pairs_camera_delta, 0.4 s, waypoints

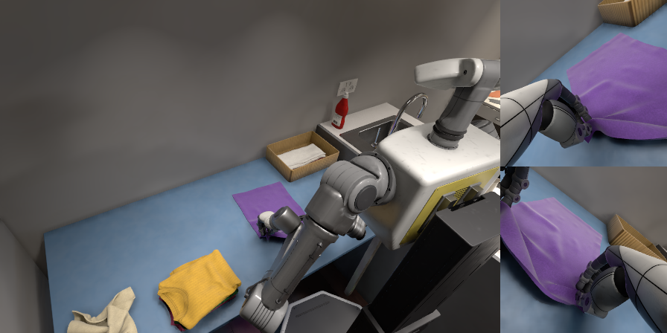R 268 276 1328, -9 70 71, -40 -68 62, 3, tips 18 45 131, 24 62 134, 7 65 134, -12 63 132. L 79 278 1252, -4 77 63, 50 56 -66, 0, tips 18 -47 132, 24 -64 135, 7 -63 135, -11 -58 132. Base. Camera 1081, 5 -75 -66

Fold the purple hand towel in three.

R: position x=-1 y=-2 z=+5 rotation rx=+0.0 ry=+0.1 rz=+0.0 grip=-3 thumb thumb_x=+1 thumb_y=+16 thumb_z=-6 index index_x=-1 index_y=-12 index_z=-4 middle middle_x=-1 middle_y=-7 middle_z=-2 ring ring_x=+0 ring_y=-2 ring_z=+0 | L: position x=+0 y=+0 z=+0 grip=-1 thumb thumb_x=+1 thumb_y=-18 thumb_z=-8 index index_x=-2 index_y=+15 index_z=-6 middle middle_x=-1 middle_y=+6 middle_z=-3 ring ring_x=+0 ring_y=+0 ring_z=+0 | base forward=+0 left=+0 turn_left=+0.0
